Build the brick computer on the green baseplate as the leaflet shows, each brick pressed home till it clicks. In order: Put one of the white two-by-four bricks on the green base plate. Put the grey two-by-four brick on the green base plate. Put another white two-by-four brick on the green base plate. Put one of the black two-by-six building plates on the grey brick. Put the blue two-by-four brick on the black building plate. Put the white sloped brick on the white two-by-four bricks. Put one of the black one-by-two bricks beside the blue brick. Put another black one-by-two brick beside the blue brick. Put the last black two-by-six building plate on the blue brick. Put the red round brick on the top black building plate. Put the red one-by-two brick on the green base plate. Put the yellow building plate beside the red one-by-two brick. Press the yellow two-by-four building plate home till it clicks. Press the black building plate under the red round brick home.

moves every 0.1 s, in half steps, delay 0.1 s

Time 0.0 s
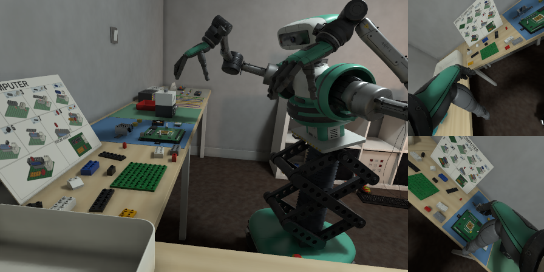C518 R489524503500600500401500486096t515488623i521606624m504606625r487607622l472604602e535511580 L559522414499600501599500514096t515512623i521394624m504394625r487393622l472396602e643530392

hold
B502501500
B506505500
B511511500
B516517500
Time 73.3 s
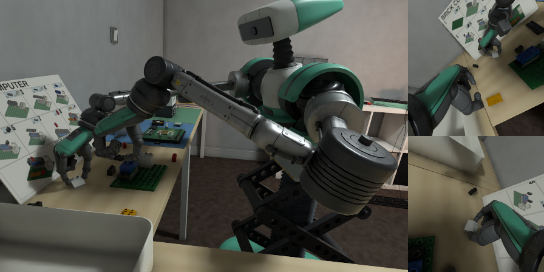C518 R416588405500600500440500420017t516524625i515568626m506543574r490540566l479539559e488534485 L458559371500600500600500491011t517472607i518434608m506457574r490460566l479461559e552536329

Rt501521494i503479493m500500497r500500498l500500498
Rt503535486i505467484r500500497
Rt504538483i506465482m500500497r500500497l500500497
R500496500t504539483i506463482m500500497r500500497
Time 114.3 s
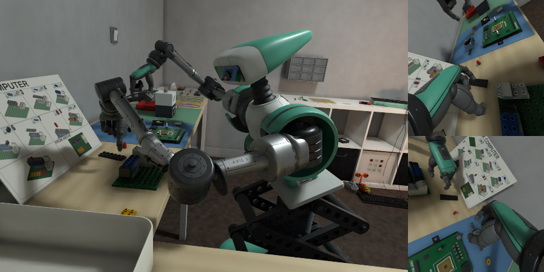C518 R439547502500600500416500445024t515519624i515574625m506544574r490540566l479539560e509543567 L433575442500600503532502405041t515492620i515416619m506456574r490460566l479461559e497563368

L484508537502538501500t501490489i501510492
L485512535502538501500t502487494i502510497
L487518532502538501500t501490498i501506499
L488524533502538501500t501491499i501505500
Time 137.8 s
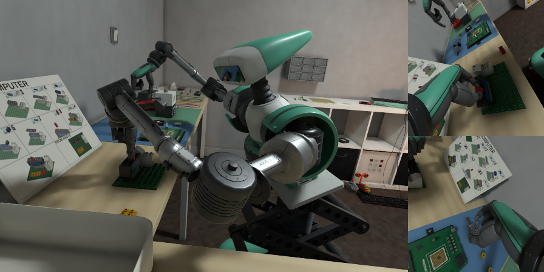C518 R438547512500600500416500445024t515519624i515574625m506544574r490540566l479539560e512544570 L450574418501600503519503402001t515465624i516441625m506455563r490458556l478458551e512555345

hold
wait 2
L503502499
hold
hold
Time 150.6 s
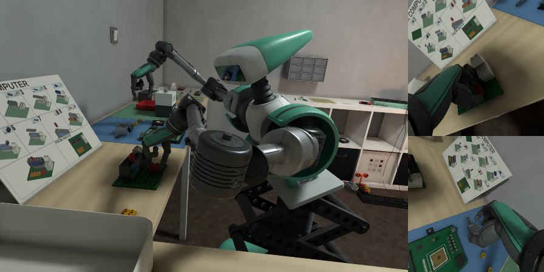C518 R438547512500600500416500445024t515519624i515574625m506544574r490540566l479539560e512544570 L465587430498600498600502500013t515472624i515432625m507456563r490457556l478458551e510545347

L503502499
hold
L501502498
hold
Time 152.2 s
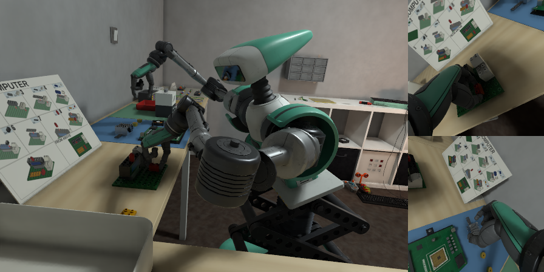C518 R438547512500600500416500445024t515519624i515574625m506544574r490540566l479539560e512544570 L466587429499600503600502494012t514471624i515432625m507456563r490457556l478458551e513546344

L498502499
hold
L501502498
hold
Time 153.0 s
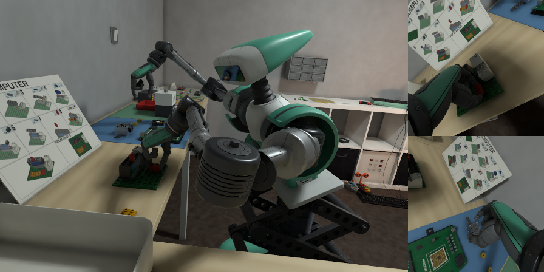C518 R438547512500600500416500445024t515519624i515574625m506544574r490540566l479539560e512544570 L466587429499600503600502494012t514471624i515432625m507456563r490457556l478458551e513546344

hold
L500508500
L500516500
L498520499t505464484
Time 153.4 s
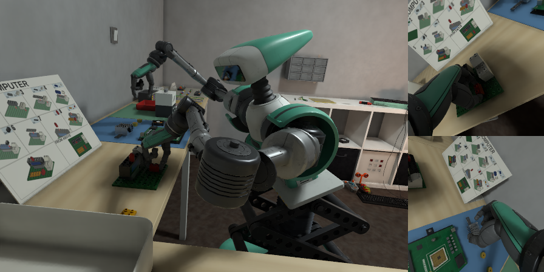C518 R438547512500600500416500445024t515519624i515574625m506544574r490540566l479539560e512544570 L466587429499600503600502494012t514471624i515432625m507456563r490457556l478458551e513547344

L499522497
L499522497
Lt505463483
L498512499
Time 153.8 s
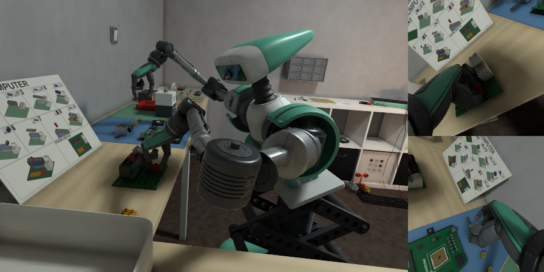C518 R438547512500600500416500445024t515519624i515574625m506544574r490540566l479539560e512544570 L466588429498600503600502494012t514471624i515432625m507456563r490457556l478458551e513547344

L499506497
L499504497
hold
hold
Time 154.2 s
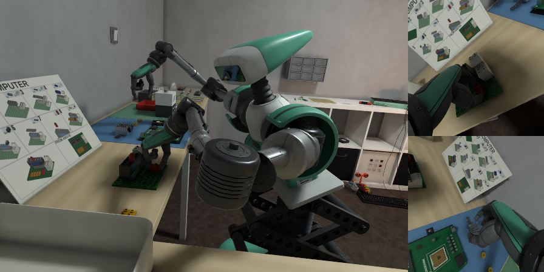C518 R438547512500600500416500445024t515519624i515574625m506544574r490540566l479539560e512544570 L466588429499600503600502494012t514471624i515432625m507456563r490457556l478458551e513547344

hold
Lt503471489i505529489
Lt501490498i502510498
Lt500501500i500499500
Lt500501500i500499500
Lt500501500i500498500
L500504500t500502500i500498500
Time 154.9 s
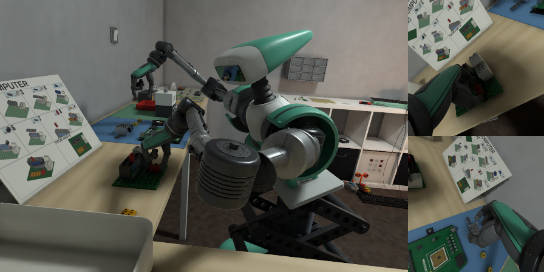C518 R438547512500600500416500445024t515519624i515574625m506544574r490540566l479539560e512544570 L466588429499600503600502494016t515473624i515429625m507456563r490457556l478458551e513547344

Lt500507500i500495500m500500502r500501501l500501501
Lt500509500i500495500m500501506r500501502l500500503
Lt500509500i500498500m500502507r500502506l500501503
Lt500508501i500501500m500501507r500501504l501502506
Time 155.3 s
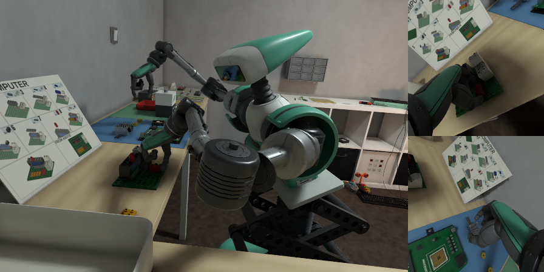C518 R438547512500600500416500445024t515519624i515574625m506544574r490540566l479539560e512544570 L465588429499600503600501494022t515477624i515424625m507456567r490458557l478459553e513547344

L500496500t500503500m500500505r500501507
L501474498t501495500i501504500r500501505l501501504
L498448495t501486498i502511498m500499499r500500502l501500500e504470500
L496432470499502502500t501480496i502516496m500500497r500500497l501500497
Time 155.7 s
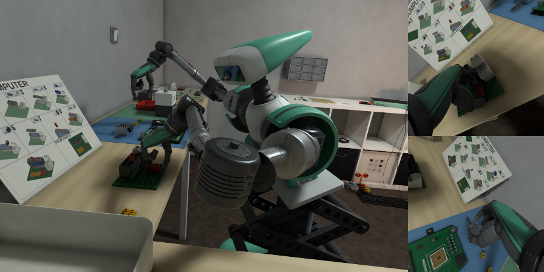C518 R438547512500600500416500445024t515519624i515574625m506544574r490540566l479539560e512544570 L465585429499600503600501494023t515480624i515427625m507457573r490460565l479461558e513547344

L495432444499504502500t500503501i500497501m500500502r500500501l500500501
L492450417499506502500i499491502m500500502
L489470402497508501500r500500502l500500502
L488484396497508501500m500500501r500500501l500500501
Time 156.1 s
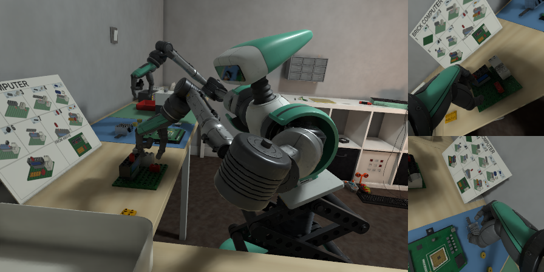C518 R438547512500600500416500445024t515519624i515574625m506544574r490540566l479539560e512544570 L464572415497600502599503490020t515478624i515428625m507457573r490460565l479461559e522543337

L488492396499506502500r500500501
L489496395499506502500
L490500393499508502500e583508471
L489502395499508502500
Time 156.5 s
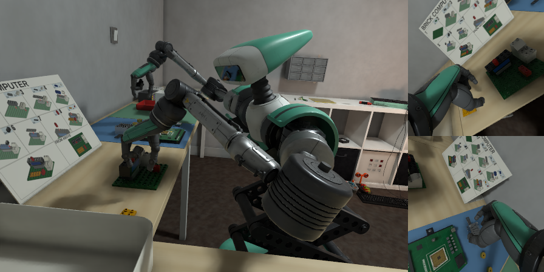C518 R438547512500600500416500445024t515519624i515574625m506544574r490540566l479539560e512544570 L462571393496600502599504485024t515481625i515426625m507457574r490460566l479461559e540546327

L488508399499506502500
L491528419498504499500
L493548443498502499500
L498556471
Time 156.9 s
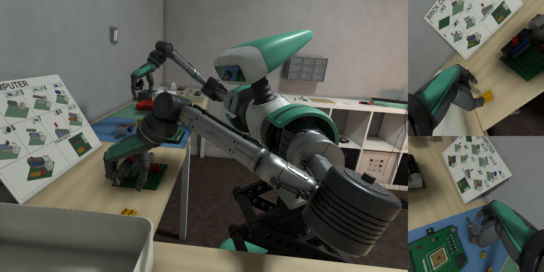C518 R438547512500600500416500445024t515519624i515574625m506544574r490540566l479539560e512544570 L461575373496600501598504481024t515481625i515426625m507457574r490460566l479461559e554548324

L500548491
L502528501
hold
hold
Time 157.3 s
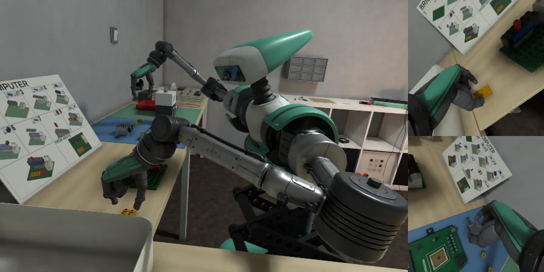C518 R438547512500600500416500445024t515519624i515574625m506544574r490540566l479539560e512544570 L461583371496600501598504481024t515481625i515426625m507457574r490460566l479461559e558550324

hold
hold
hold
L499498502
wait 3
R503496499 L500502500
R503488499e497498498 Le504490500
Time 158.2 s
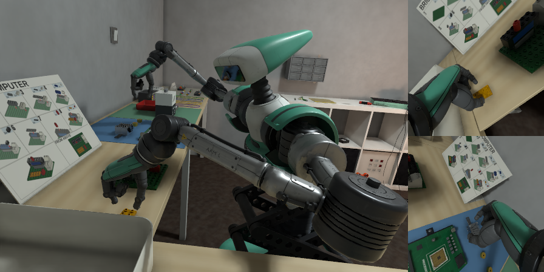C518 R438547512500600500416500445024t515519624i515574625m506544574r490540566l479539560e512544570 L460583371496600501598504481024t515481625i515426625m507457574r490460566l479461559e558550324

R503480499e496494495 L500502500e506482501
R502474501501500503500e498488496 Le506474501
R503470502e500482496 Le506470501
R502466501e498476492 Le507466504
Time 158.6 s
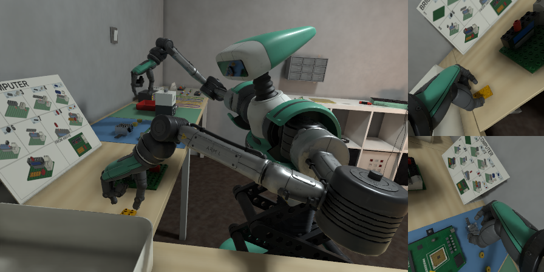C518 R438543512499600500416499445024t515519624i515574625m506544574r490540566l479539560e512542569 L460583371496600501598504481024t515481625i515426625m507457574r490460566l479461559e558547324

R500460500e500468491 L500502500e507458504
R503460499e504464493 Le506454506
R503462499e502464492 Le504454505
R498462499e500468491 L500502500502500501500e504458505
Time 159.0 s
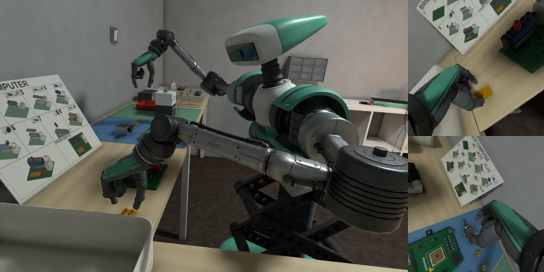C518 R439534512499600500416499445024t515519624i515574625m506544574r490540566l479539560e512536567 L460583371496600500598504481024t515481625i515426625m507457574r490460566l479461559e560538325

R497464501e499472490 L499500502e502462505
R497466501e500472488 Le502464505
R500470500e501472489 L502498501e501462507
R501474498e501476489 L502496501e499466506
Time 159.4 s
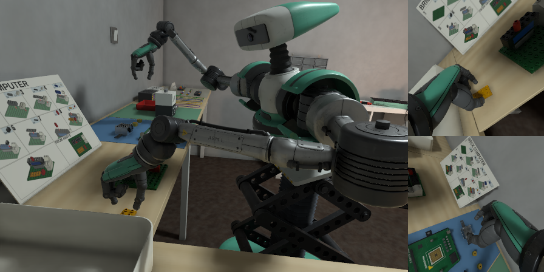C518 R438526512499600500416500445024t515519624i515574625m506544574r490540566l479539560e511529565 L460584371496600501598504481024t515481625i515426625m507457574r490460566l479461559e560530326

R498482499e499486490 Le498476503
R496488500e494496490 L500500500
R497496501499500497500e493504492
R500498500e492510491
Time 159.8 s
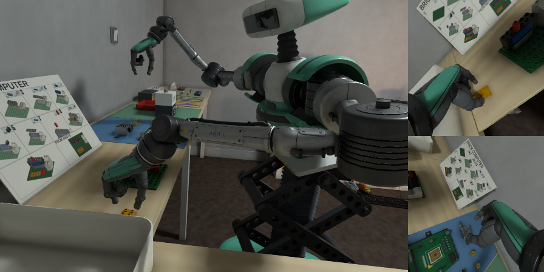C518 R438522512499600500416500445024t515519624i515574625m506544574r490540566l479539560e511526563 L461584371496600501598504481024t515481625i515426625m507457574r490460566l479461559e560524327

Re496506495
hold
hold
hold
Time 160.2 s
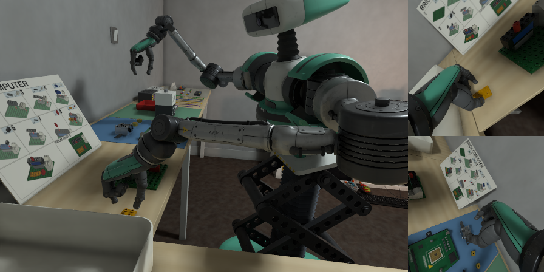C518 R438522512500600500416500445024t515519624i515574625m506544574r490540566l479539560e511527562 L460583371496600501598505481024t515481625i515426625m507457574r490460566l479461559e560524327

Li500498500
Lt499507501i499491502
Lt499518501i499479501
L500498500t500527499i500474499
Lt501525497i501479496
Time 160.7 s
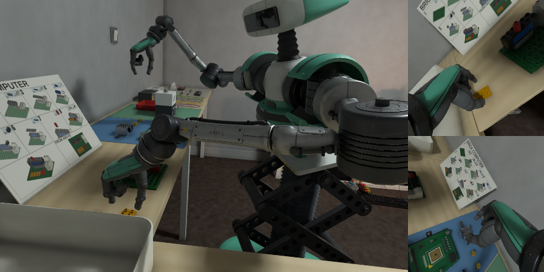C518 R438522512500600500416500445024t515519624i515574625m506544574r490540566l479539560e511527562 L460583371496600501598505481036t515488626i514416627m507457574r490460566l479461559e560524327

Li501488497
hold
hold
hold
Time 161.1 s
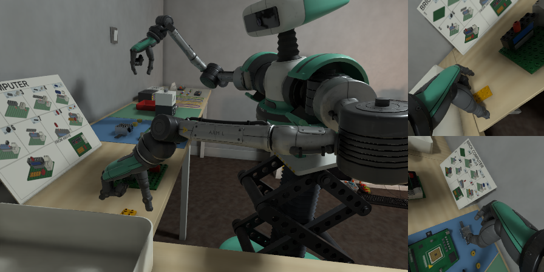C518 R438522512500600500416500445024t515519624i515574625m506544574r490540566l479539560e511527562 L460583371495600501598505481071t515512623i515394624m507457574r490460566l479461559e560524327

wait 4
L502510501t500490502i500510502
L502522501t500484502i500516502
L501528498t500484499i500516498
L501522498t500489494i500512492
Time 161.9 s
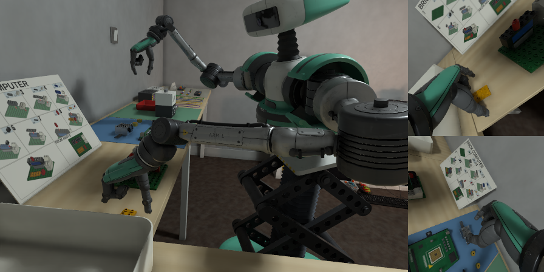C518 R438522512500600500416500445024t515519624i515574625m506544574r490540566l479539560e511527562 L461586371496600501598504481059t516504625i515404626m507457574r490460566l479461559e560524327

L502512501t499490487i500511484
Lt500490484i501510485
Lt501490488i501510491
Lt501488493i501510497
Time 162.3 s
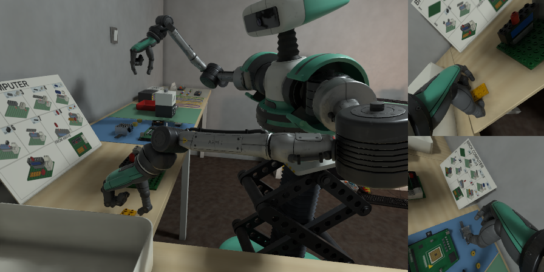C518 R438522512500600500416500445024t515519624i515574625m506544574r490540566l479539560e510527562 L461589371496600501598504481033t516488613i516421611m507457574r490460566l479461559e559525327

Lt501490498i501510500
Lt501490499i501505499
Lt500498500i500501499
Lt500499499i501505498m500500499r500500499l500500499
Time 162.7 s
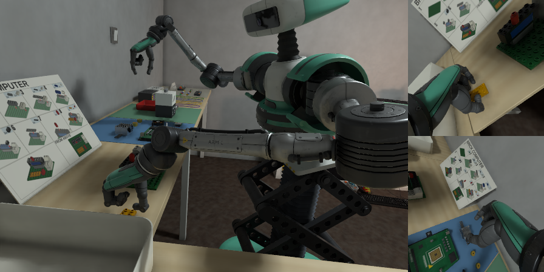C518 R438522512500600500416500445024t515519624i515574625m506544574r490540566l479539560e511527562 L461589371496600501598505481015t517475607i517433608m507457574r490460566l479461559e559525327

Lt499505500i500502501m499500500r500501500l501500500
Lt500499500r500501500
Lt500496499i500503499r499500500
Lt501499500i500499500r500499500
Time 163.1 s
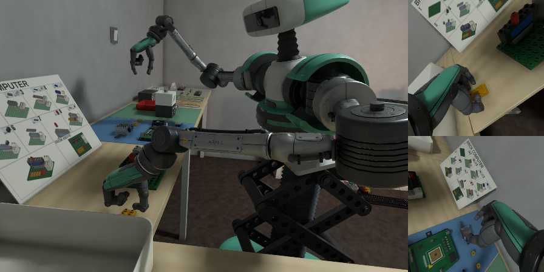C518 R438522512500600500416500445024t515519624i515574625m506544574r490540566l479539560e511527562 L461589371496600501598505481015t516476606i517435608m506457574r490460566l479461559e559525327

Lt500499500i500501500
L498500495t501499501i500499501
L497500485
L496506482500498500500
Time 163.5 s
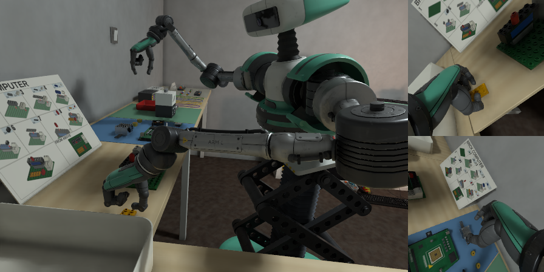C518 R438522512500600500416500445024t515519624i515574625m506544574r490540566l479539560e511527562 L460589370495600501598505481012t517473606i518435608m506457574r490460566l479461559e560525327

L499514486
R500500500 L500522491501498498500
L499522497
L500518500
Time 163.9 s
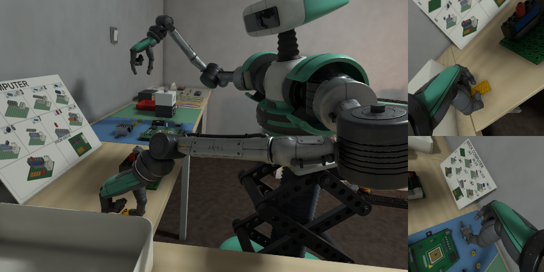C518 R438522512500600500416500445024t515519624i515574625m506544574r490540566l479539560e511527562 L460592367496600501598504482011t518472607i518435608m506457574r490460566l479461559e560526327

L500508500
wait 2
Lt500498500i500502500
Lt500495500i500505500
hold
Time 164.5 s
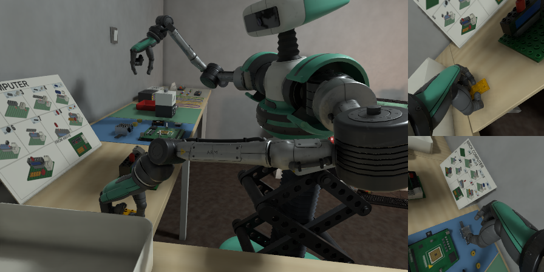C518 R438522512500600500416500445024t515519624i515574625m506544574r490540566l479539560e511527562 L460594367496600501598504482010t518471606i518435608m506457574r490460566l479461559e559526327

Lt500501500i501505500
Lt500500499i500502499
Lt501496498i501505497m501499498r500500498l500500499
Lt501491496i501507496m501500497r500500497l500500497
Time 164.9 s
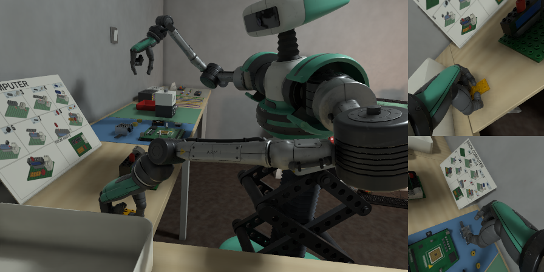C518 R438522512500600500416500445024t515519624i515574625m506544574r490540566l479539560e511527562 L460594367496600501598504482008t517471606i518438608m506457574r490460566l479461559e559526327

Lt501490496i502508496m500500497
L500500500i502510495m500500497r500500497l501500497
L502482505499498502500m500500497r500500497l501499498
L503460515500498504500m500500497l501499498
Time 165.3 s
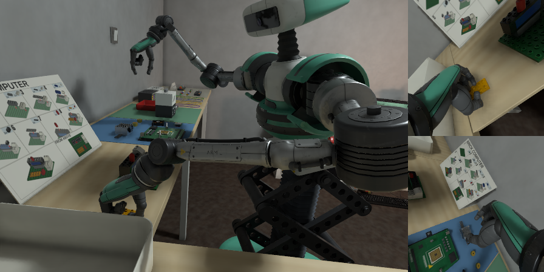C518 R438522512500600500416500445024t515519624i515574625m506544574r490540566l479539560e510527562 L460594367496600501598504482007t518469606i518438608m506457570r490460562l479461556e559526327

L507454545501496507500t501494497i501507497m500500497r500500497l500500498
L512466576501494510500t501495498i501506498m500500497l500500498
L516480594502492513500t500495498m500500497r500500497l500500498
L516492601502492513500t500494497i501507497m500500497l500499498
